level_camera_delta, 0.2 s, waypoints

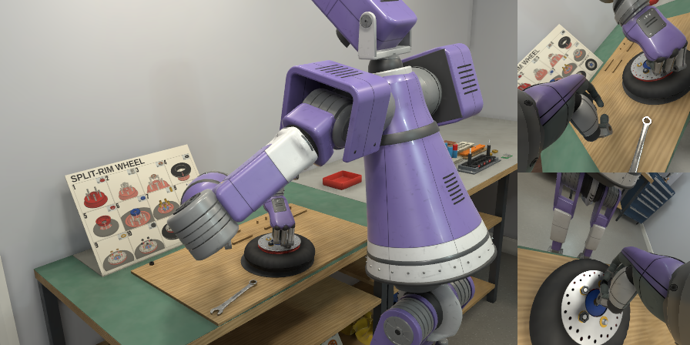R 39 642 1321, -6 99 13, 29 15 -95, 1, tips 17 35 105, 18 58 108, 6 43 72, -10 40 64. L -111 587 1217, 0 100 0, 24 0 -97, 9, tips 17 -30 106, 18 -64 108, 6 -43 74, -10 -40 66. Base. Camera 709, -1 31 95, 100 5 0

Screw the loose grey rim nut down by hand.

R500500501497552507499t502508497i502491496m500500497r500500497 L500500500500500500501t500500500i501500500m500500500r500500500 B500500500
